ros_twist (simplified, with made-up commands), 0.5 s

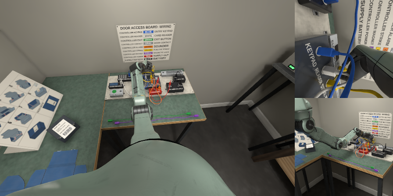R 879 163 917, 40 -65 -64, 86 51 1, 11, tips 19 35 149, 20 78 151, 8 52 90, -13 48 80. Base. Head 14 53. Camera 102 18 1568, 58 14 -80, 23 -97 0

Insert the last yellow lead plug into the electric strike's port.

twist: {linear: {x: 0.007, y: 0.001, z: 0.015}, angular: {x: 0.00, y: 0.00, z: 0.00}}
gripper: {position: 0.010}
thumb: {thumb_x: 0.000, thumb_y: 0.000, thumb_z: 0.000}
index: {index_x: 0.000, index_y: 0.000, index_z: 0.000}
middle: {middle_x: 0.000, middle_y: 0.000, middle_z: 0.000}
ring: {ring_x: 0.000, ring_y: 0.000, ring_z: 0.000}
cmd_vel: {linear: {x: 0.000, y: 0.000}, angular: {z: 0.000}}
head: {pan: 0.00, tilt: 0.00}
